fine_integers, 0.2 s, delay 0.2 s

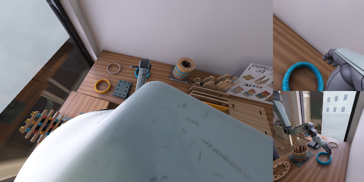R 323 -577 920, 0 -1 -100, 34 -94 1, 115, tips 19 -36 134, 27 147 134, 5 148 134, -16 149 130. Base. Head -57 64. Camera 63 -52 1672, 24 -37 -90, -84 -54 0
32299,-57680,91956,30841,5440,10,11520,1947,-3598,13375,2748,14748,13379,472,14779,13406,-1623,14851,13013,0,0,0,-9995,11189

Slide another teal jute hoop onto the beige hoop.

34772,-60249,87037,30764,5426,63,11520,1953,-3650,13352,2755,14745,13383,476,14847,13324,-1616,14852,13008,-2,1,-2,-9992,11189
